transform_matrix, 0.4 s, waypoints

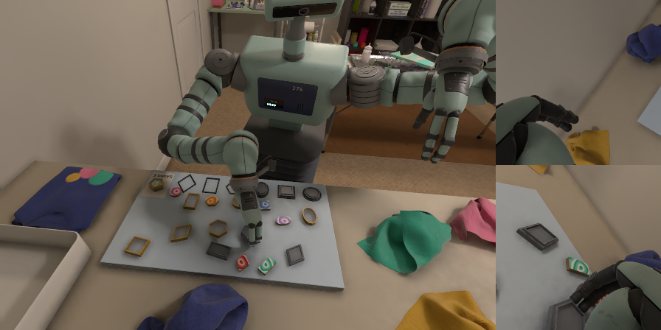R 579 12 36, 0 0 -100, 90 44 1, 41, tips 13 10 105, 17 63 105, 3 64 105. L 480 292 306, 0 0 -100, -100 0 0, 81, tips 13 10 103, 18 -89 104, 3 -90 105. Base. Camera 925 90 560, -73 -20 -66, -28 96 2
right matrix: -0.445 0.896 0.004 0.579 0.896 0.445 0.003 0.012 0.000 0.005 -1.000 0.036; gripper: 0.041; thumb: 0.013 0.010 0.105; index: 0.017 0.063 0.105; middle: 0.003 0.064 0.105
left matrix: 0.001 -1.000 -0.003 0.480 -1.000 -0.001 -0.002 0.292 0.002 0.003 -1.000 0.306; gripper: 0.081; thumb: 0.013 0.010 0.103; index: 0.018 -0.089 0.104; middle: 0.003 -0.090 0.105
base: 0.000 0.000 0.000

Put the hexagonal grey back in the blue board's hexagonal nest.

right matrix: -0.554 0.833 0.004 0.554 0.833 0.554 0.002 -0.002 -0.001 0.004 -1.000 0.059; gripper: 0.026; thumb: 0.013 0.016 0.105; index: 0.017 0.060 0.105; middle: 0.003 0.063 0.105
